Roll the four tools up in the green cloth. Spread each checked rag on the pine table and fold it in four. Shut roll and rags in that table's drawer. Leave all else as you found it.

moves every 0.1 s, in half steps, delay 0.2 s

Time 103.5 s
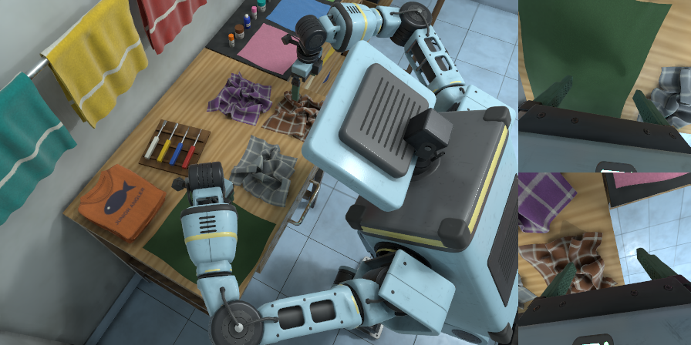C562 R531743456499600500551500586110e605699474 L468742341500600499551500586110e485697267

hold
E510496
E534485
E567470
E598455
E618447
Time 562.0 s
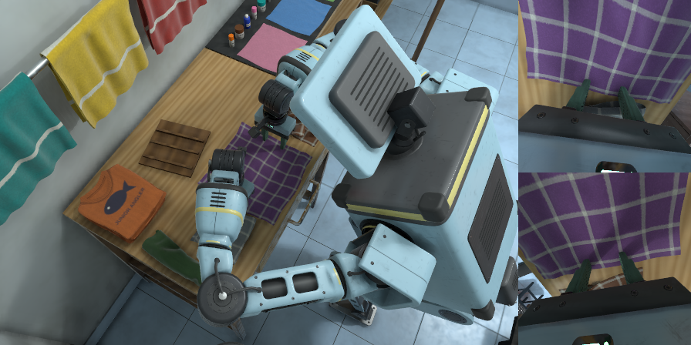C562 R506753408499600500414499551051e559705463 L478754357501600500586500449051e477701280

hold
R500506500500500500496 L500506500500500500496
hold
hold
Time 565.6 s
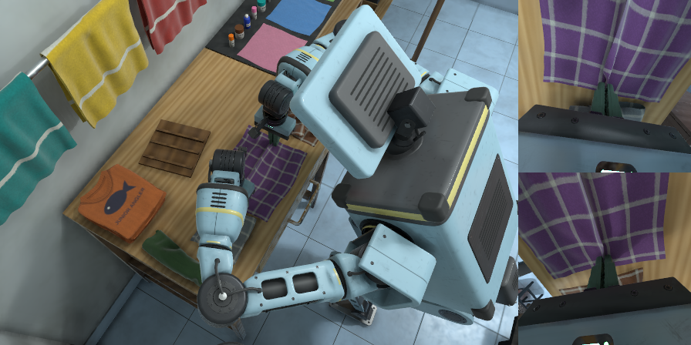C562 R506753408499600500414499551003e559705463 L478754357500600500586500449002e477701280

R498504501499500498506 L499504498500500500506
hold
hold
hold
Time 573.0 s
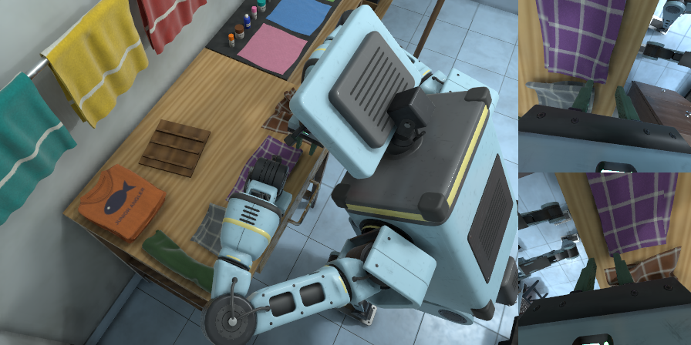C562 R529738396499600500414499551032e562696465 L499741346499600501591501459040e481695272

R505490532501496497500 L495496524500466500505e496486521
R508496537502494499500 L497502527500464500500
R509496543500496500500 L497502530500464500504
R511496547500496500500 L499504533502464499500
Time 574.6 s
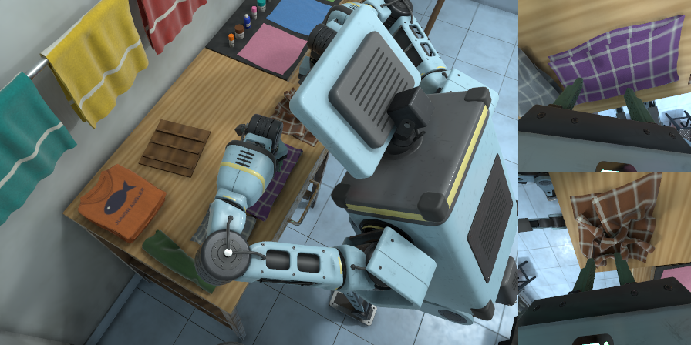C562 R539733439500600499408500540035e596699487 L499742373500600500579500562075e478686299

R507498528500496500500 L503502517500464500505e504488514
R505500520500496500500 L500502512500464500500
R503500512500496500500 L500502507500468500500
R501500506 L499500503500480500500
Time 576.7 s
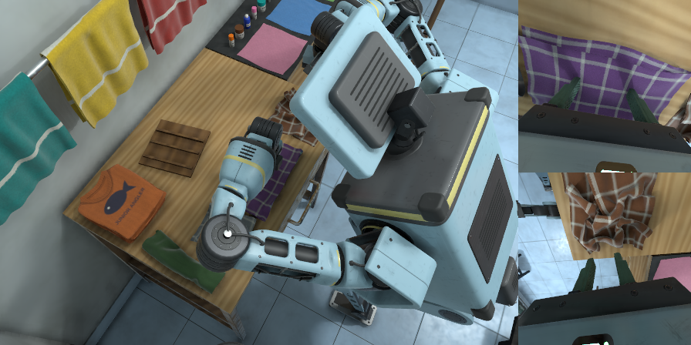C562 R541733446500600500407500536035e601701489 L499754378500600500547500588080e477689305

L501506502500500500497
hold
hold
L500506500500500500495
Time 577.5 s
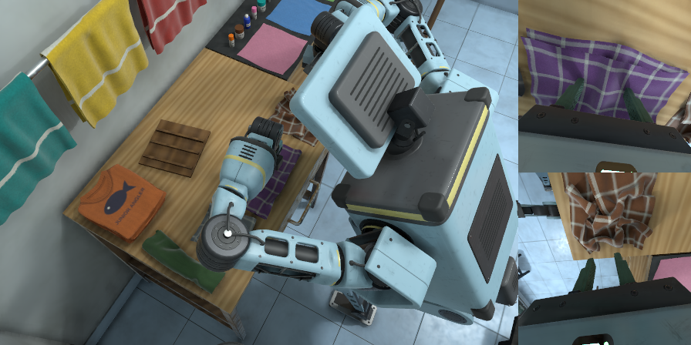C562 R541733446500600500407500536035e601701489 L499754378500600500547500588069e477689305

L500506500499500498496
hold
L500506500500500500497
hold
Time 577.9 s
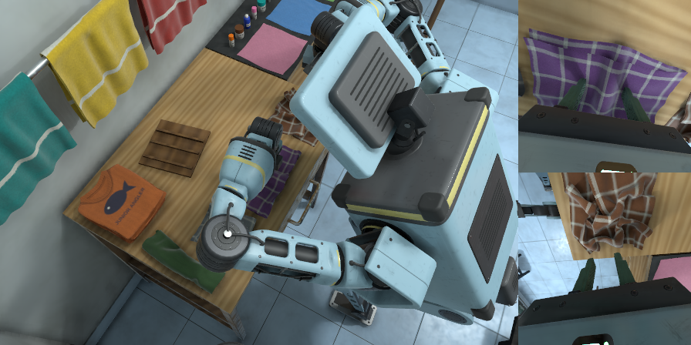C562 R541733446500600500407500536035e601701489 L499754378500600500547500588062e477689305

L500506500500500500496
hold
L500506500502500499497
hold
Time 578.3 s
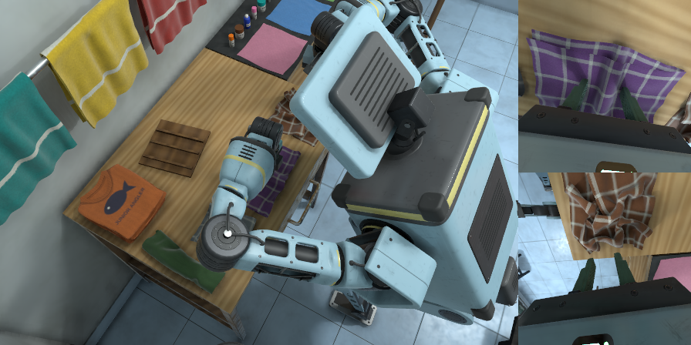C562 R541733446500600500407500536035e601701489 L499754378500600500547500588059e477689306

L500506500500500500496
hold
L500506500500500500497
L500506500500500500490
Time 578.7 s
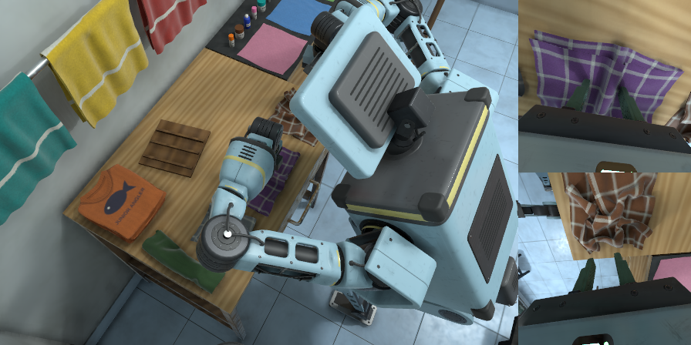C562 R541733446500600500407500536035e601701489 L499754378500600500547500588049e477689305

L500506500499500498496
hold
L500506500502500499495
hold
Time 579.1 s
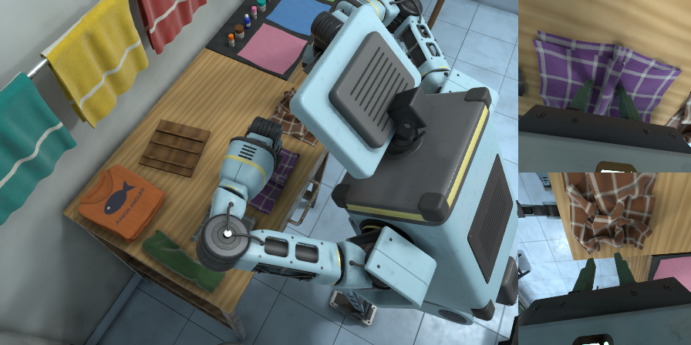C562 R541733446500600500407500536035e601701489 L499754378500600500547500588045e477689306

L500506500500500500495
L500506500500500500497
hold
hold
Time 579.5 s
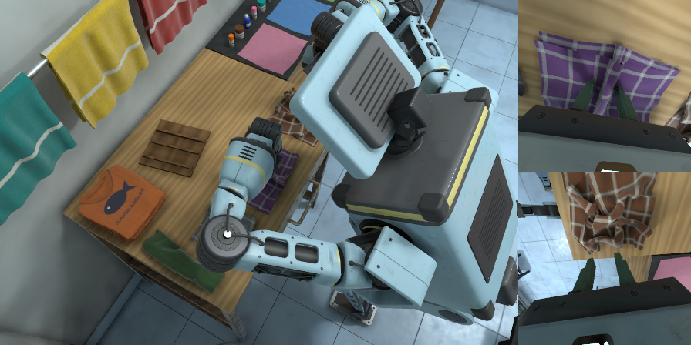C562 R541733446500600500407500536035e601701489 L499754378500600500547500588038e477689305

L500506500500500500495
hold
L500506500500500500497
hold
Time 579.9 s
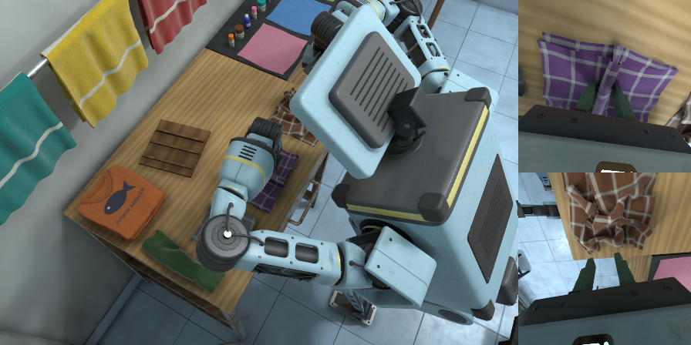C562 R541733446500600500407500536035e601701489 L499754378500600500547500588030e477689305

L500506500499500498496
hold
hold
L500506500500500500495
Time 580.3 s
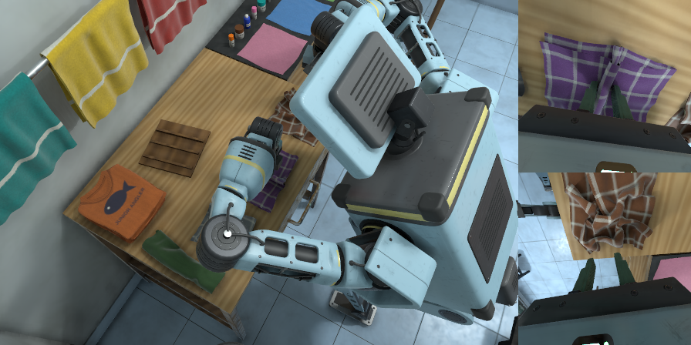C562 R541733446500600500407500536035e601701489 L499754378500600500547500588026e477689305

hold
L502506499500500500497
hold
hold
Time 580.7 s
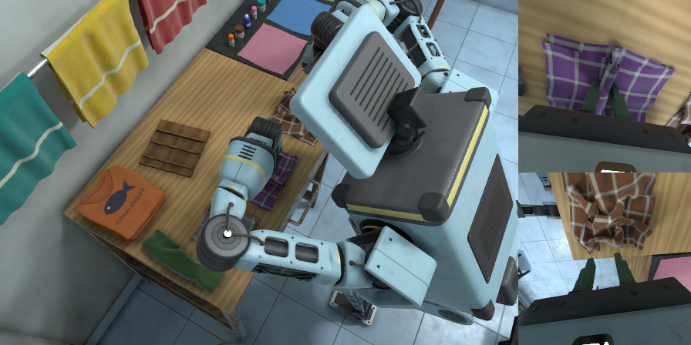C562 R541733446500600500407500536035e601701489 L499754378500600500547500588019e477689305

L500506500500500500495
hold
L500506500500502500497
hold
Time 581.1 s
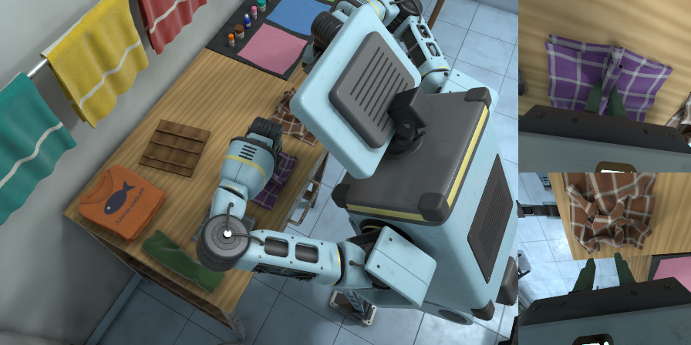C562 R541733446500600500407500536035e601701489 L499754378500600500547500588012e477689305

hold
L499506498499500498497
L499506498499500498497
L499506498500500500497
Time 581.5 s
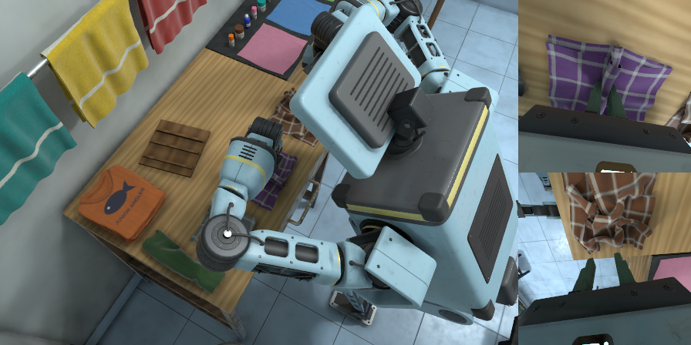C562 R541733446500600500407500536035e601701489 L499754378500600500548500588010e477689305

hold
hold
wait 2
L499506498500500500497
L499506498500500500505
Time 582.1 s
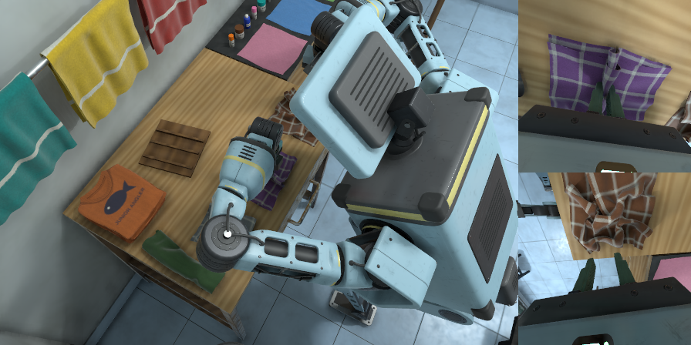C562 R541733446500600500407500536035e601701489 L499754378500600500548500588008e477689305

L499504498500500500505
hold
hold
hold
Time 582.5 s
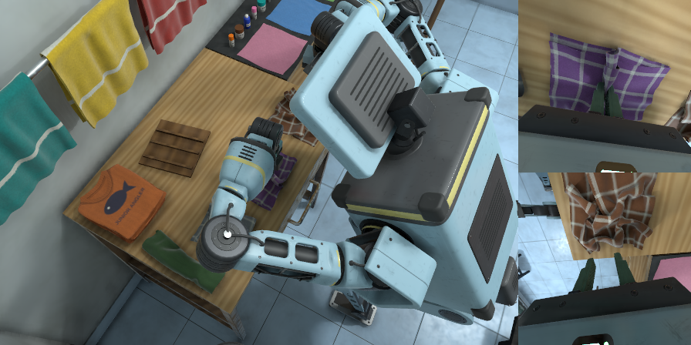C562 R541733446500600500407500536035e601701489 L499754378500600500548500588004e477689305

hold
L499492498
L499478498499502498500
L497458499500504500500
L496444500500504500500e510468494
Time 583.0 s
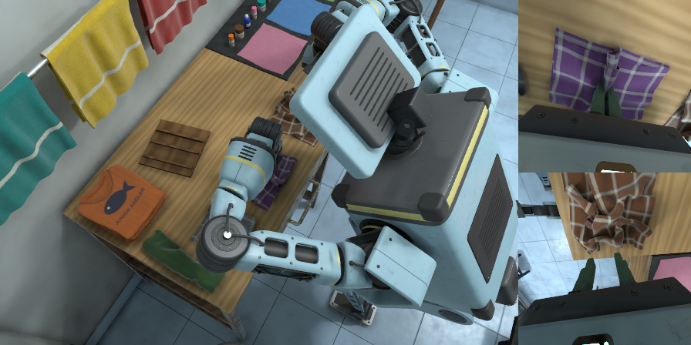C562 R541733446500600500407500536035e601701489 L499751378500600500548500587004e477688305

L496440500500504500500e510468494
L495442499500506500500
L490448499500516500500
L487452501500526500500
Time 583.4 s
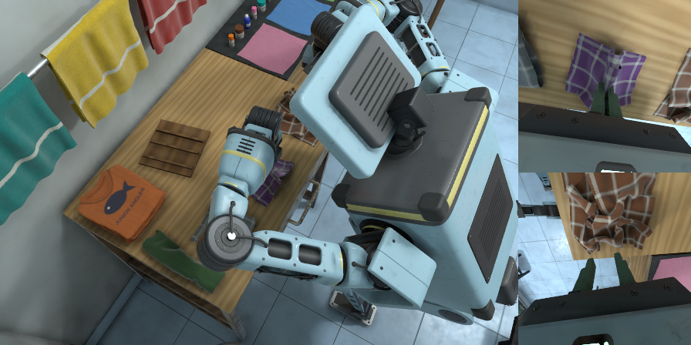C562 R541733446500600500407500536035e601700489 L498739378500600500551500586004e479682303

L482456501498530501500
L479458501498530501500
L475466501500530500500
L473476502500530500500
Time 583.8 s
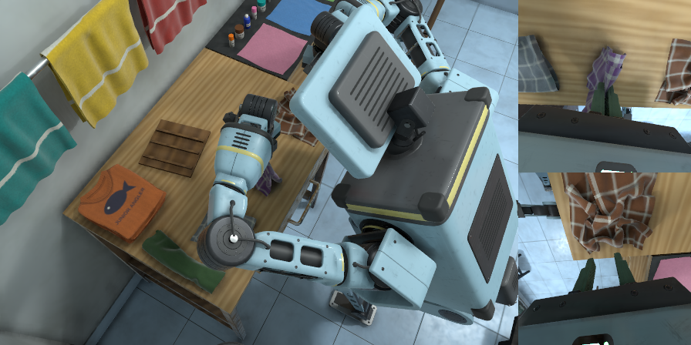C562 R541733446500600500407500536035e601700489 L494728378500600500570500571004e480680303

L472486503500534500500e501498502
L472494503500538500500
L470496504500538500500
L465498504501538502500
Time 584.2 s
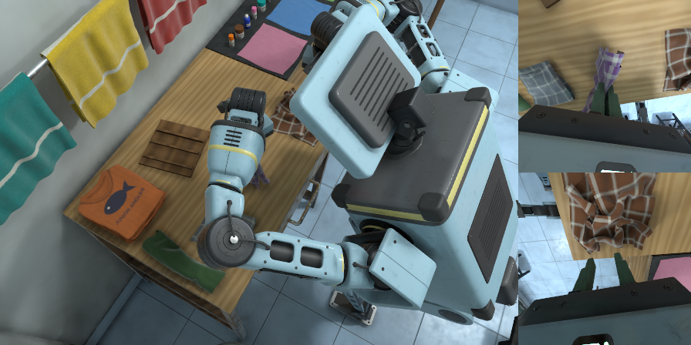C562 R541733446500600500407500536035e601700489 L488726379501600500585499553004e480681303

L464498505499538503500
L464498505498538501500
L462498506500540500500
L462500506500540500500
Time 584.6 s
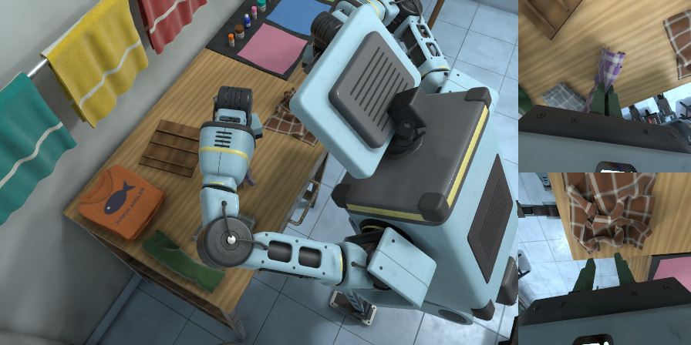C562 R541733446500600500407500536035e601700489 L481725380500600500596500527004e479684304

L464500505500538500500
L465498504501538502500e500502507
L468498505501538502500e501498506
L470498504501538502500
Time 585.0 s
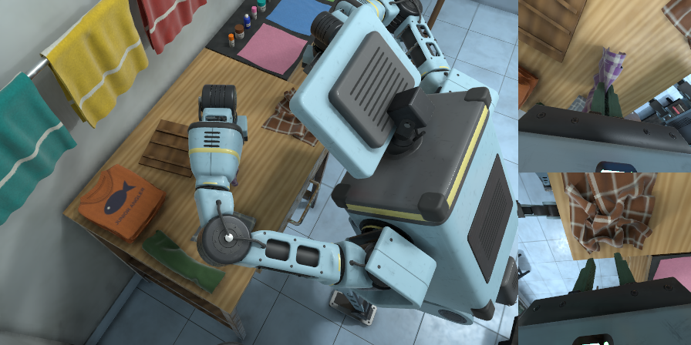C562 R541733446500600500407500536035e601701489 L472725381500600500600500497004e478686306

L474500504500540500500
L479500503500540500500
L485500502500538500500
L491500501501536502500
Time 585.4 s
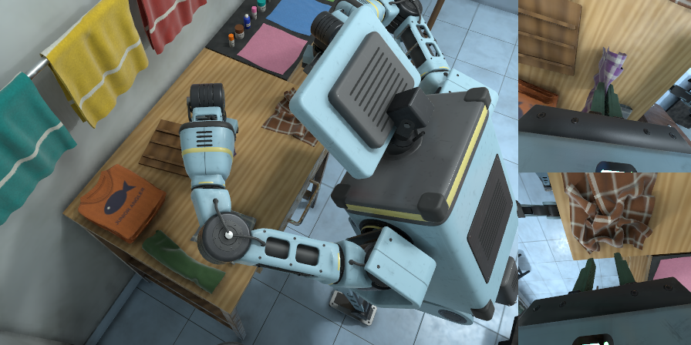C562 R541733446500600500407500536035e601701489 L466725382501600500593500464004e478687308

L496500500499522503500
hold
hold
hold
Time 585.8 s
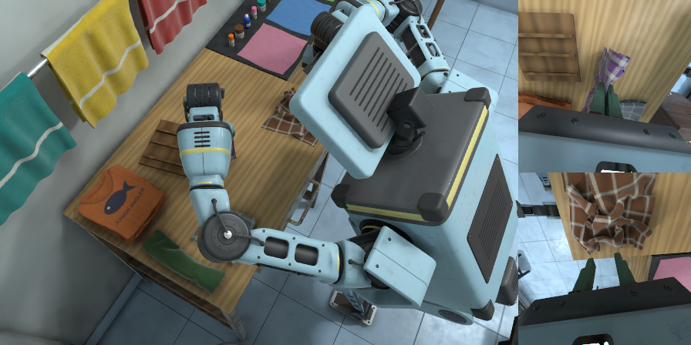C562 R541733446500600500407500536035e601701489 L465725382499600500588500452004e478688308

hold
hold
hold
hold
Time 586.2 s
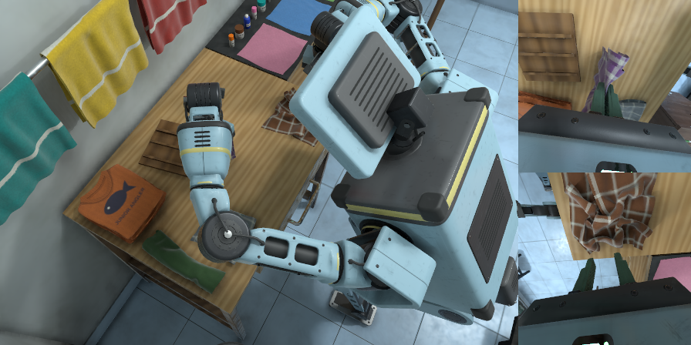C562 R541733446500600500407500536035e601701489 L465725382499600500588500452004e478688308

hold
L500500500499502498500
hold
hold
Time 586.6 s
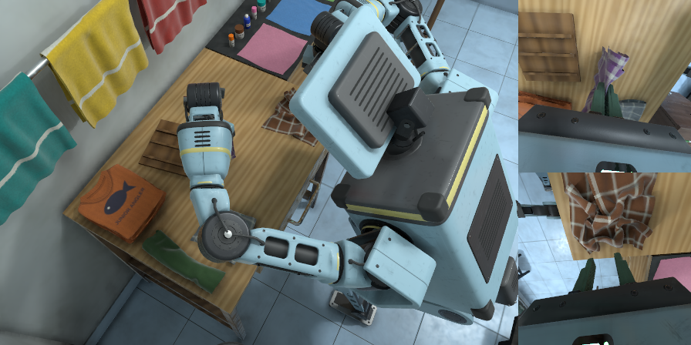C562 R541733446500600500407500536035e601701489 L465725382500600500588500452004e478688308

hold
hold
hold
hold
